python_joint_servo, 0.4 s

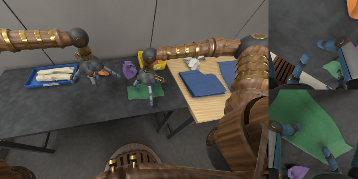R joints 49 93 -102 125 85 -79 -16, 546 -173 32, -1 -1 -100, -2 100 -1, 83, tips 0 -52 179, 146 0 158, 0 51 179, -145 0 159. L joints 45 103 -96 118 -81 79 72, 589 149 131, 0 0 -100, 100 0 0, 40, tips 0 30 179, 146 0 158, 0 -30 179, -144 0 160. Torso joints 263. Base. Head -10 54. Camera 109 -13 648, 58 -10 -81, -17 -99 0
right.servo_j([0.859, 1.615, -1.783, 2.177, 1.485, -1.377, -0.273])
right.gripper.move(0.083)
right.move_thumb(0.000, -0.052, 0.179)
right.move_index(0.146, 0.000, 0.158)
right.move_middle(0.000, 0.051, 0.179)
right.move_ring(-0.145, 0.000, 0.159)
left.servo_j([0.789, 1.801, -1.668, 2.067, -1.418, 1.379, 1.254])
left.gripper.move(0.040)
left.move_thumb(0.000, 0.030, 0.179)
left.move_index(0.146, 0.000, 0.158)
left.move_middle(0.000, -0.030, 0.179)
left.move_ring(-0.144, 0.000, 0.160)
torso.move(0.263)
base.move(0.000, 0.000, 0.000)
head.move(-0.172, 0.942)

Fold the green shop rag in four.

right.servo_j([0.857, 1.601, -1.799, 2.172, 1.465, -1.371, -0.272])
right.move_thumb(0.000, -0.051, 0.178)
right.move_index(0.145, 0.000, 0.158)
right.move_ring(-0.146, 0.000, 0.158)
left.gripper.move(0.039)
left.move_thumb(0.000, 0.029, 0.179)
left.move_ring(-0.146, 0.000, 0.157)
